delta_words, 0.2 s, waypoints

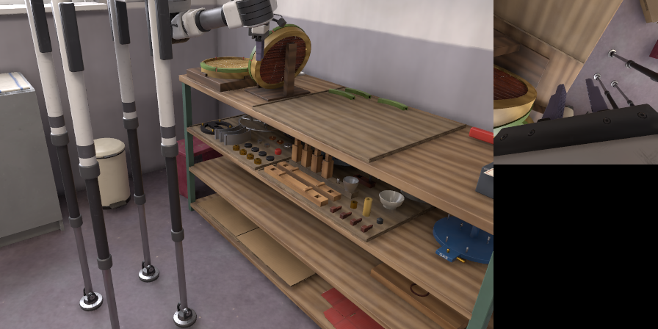R 56 337 1638, -1 100 1, -22 0 -97, 36. Base. Camera 1365, 1 44 90, 100 -2 0

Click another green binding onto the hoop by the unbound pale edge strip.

R right 67 down 19 near 5 cw 4 B500500500
